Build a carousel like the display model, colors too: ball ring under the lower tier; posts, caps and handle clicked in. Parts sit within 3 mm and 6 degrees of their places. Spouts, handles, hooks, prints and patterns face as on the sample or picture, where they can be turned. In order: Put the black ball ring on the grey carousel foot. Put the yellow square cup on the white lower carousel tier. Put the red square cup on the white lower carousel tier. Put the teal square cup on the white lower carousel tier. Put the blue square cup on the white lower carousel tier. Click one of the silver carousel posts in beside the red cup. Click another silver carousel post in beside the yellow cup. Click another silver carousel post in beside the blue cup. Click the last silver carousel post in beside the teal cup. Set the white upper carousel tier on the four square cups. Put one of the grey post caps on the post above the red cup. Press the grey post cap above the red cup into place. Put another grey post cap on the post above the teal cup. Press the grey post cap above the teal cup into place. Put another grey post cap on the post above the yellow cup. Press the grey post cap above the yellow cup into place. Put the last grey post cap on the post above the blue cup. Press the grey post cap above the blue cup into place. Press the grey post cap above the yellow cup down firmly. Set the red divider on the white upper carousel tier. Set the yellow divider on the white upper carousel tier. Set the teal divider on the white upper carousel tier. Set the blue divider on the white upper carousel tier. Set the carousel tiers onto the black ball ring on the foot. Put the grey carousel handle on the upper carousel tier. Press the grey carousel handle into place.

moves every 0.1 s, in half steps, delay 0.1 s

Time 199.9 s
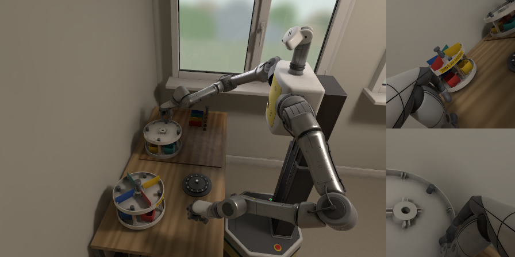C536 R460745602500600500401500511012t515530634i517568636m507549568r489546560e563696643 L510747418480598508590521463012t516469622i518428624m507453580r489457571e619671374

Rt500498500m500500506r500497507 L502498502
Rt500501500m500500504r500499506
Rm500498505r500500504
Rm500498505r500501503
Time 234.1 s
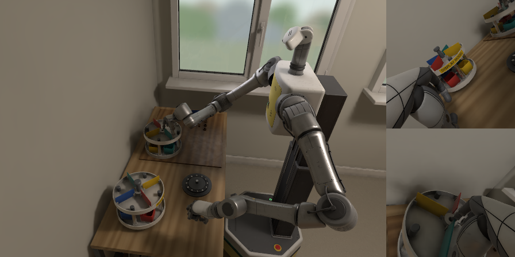C536 R467741563489599495444498583064t510496634i516606636m507548568r489546560e552710602 L510747418480598508590521463012t516469622i518428624m507453580r489457571e619671374

R502498502t500498500i500502499
Rt499495499i500504499m500499504r500499503
Rt499494498i500506498m500499506r500498506
Rt499496499i500504499m500500507r500497507
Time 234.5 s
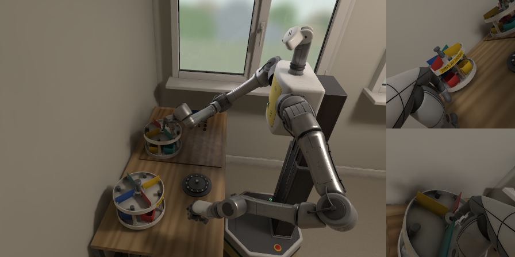C536 R467741563490599495444498583069t509493634i516609635m507548570r489546562e552710602 L510747418480598508590521463012t516469622i518428624m507453580r489457571e619672374

Rm500500507r500498507
Rm500500506r500499505
hold
Ri500501500m500500502r500500502
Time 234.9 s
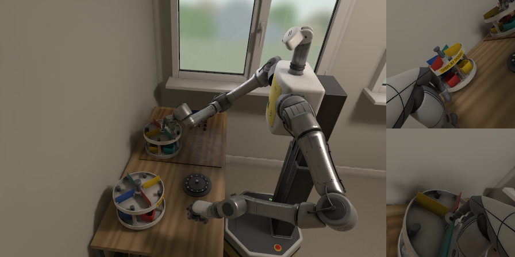C536 R467741563489599495444498583073t509490633i516612634m507547578r489543570e552710602 L510747418480598508590521463012t516469622i518428624m507453580r489457571e619672374

Rm500500501
Rm500500501
R502490502t500501500i500498500
R502470502
R505456509500498500500
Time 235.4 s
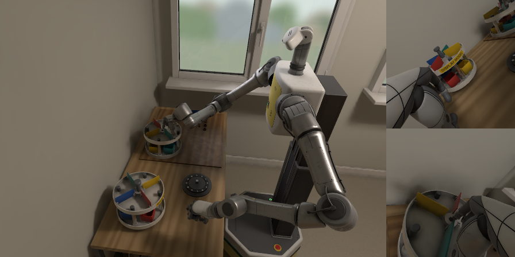C536 R467739563489599495444498583070t509491633i516608636m507547580r489543571e551709602 L510747418480598508590521463012t516469622i518428624m507453580r489457571e619672374

R516464532504494498500e498490532
R525482560508488497500e513496559
R534502583509484495500i500505499e531502579
R539514594509480493500e542502588
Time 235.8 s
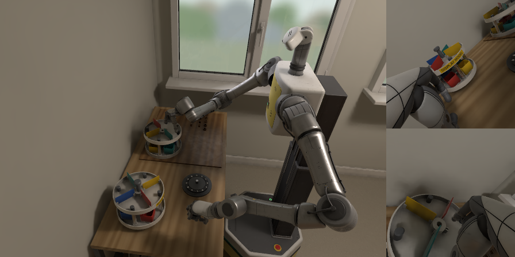C536 R472734574492600499437495578070t509491633i516607636m507547580r489543571e555709613 L510747418480598508590521463012t516469622i518428624m507453580r489457571e619672374

R541518596509480493500e549500589
R541518596511480495500e553496589
R541518594511480495500e554490586
R541518594509480493500e558484584
